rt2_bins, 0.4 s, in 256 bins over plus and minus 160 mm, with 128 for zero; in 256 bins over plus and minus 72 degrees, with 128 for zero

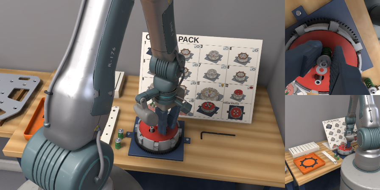R 402 -48 81, 0 0 -100, -89 47 0, 18. Camera -203 -259 754, 70 33 -64, 43 -90 0

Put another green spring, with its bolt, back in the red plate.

0 127 128 121 128 128 128 212
